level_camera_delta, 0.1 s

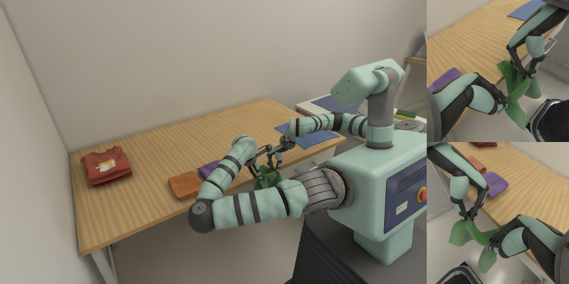R 228 675 802, -2 86 -51, -65 37 66, 1, tips 12 31 104, 19 42 106, 4 47 103. L 156 673 761, 45 86 -24, 22 -37 -90, 0, tips 15 -30 105, 18 -43 106, 4 -42 103. Base. Camera 1523, -2 55 84, 100 4 0

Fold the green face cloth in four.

R508499486495500497499t506532483i495475486m500495498 L508499486494500497499t503464480i497524486m501508495 B500500500
